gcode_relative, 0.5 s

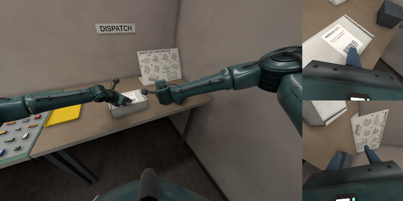R 624 -58 978, 91 2 -41, 40 19 90, 70. L 608 123 906, 60 -45 -66, -60 -80 0, 0. Base. Head -1 38. Camera 114 -2 1289, 79 -1 -61, -2 -100 0

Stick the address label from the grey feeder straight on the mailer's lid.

T2 G91 G1 X45.4 Y-2.4 Z0.7 A0.0 B0.0 C0.0 S3.4
